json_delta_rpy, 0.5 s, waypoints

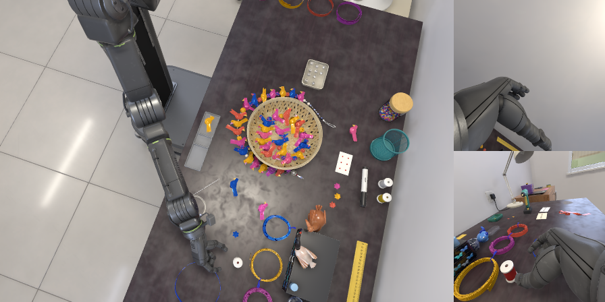R 472 -632 817, 77 0 -64, 0 -100 0, 28, tips 12 11 104, 12 67 105, 5 37 62, -8 34 56, -18 33 50. L 478 -65 1326, 33 -94 12, -94 -33 4, 81, tips 13 10 103, 18 -89 104, 3 -89 105, -11 -90 102, -24 -88 86. Camera 463 -578 1756, -8 27 -96, 95 32 1

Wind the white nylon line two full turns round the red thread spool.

{"right": {"position": {"x": 46.8, "y": 3.2, "z": -35.1}, "thumb": {"thumb_x": 0.1, "thumb_y": 0.0, "thumb_z": 0.0}, "index": {"index_x": -0.1, "index_y": 0.2, "index_z": 0.0}, "middle": {"middle_x": 0.0, "middle_y": 0.0, "middle_z": -0.7}, "ring": {"ring_x": -0.1, "ring_y": 0.0, "ring_z": 0.0}, "little": {"little_x": 0.5, "little_y": -0.1, "little_z": -0.8}}, "left": {"rotation": {"roll": -0.1, "pitch": 0.0, "yaw": 0.0}}}
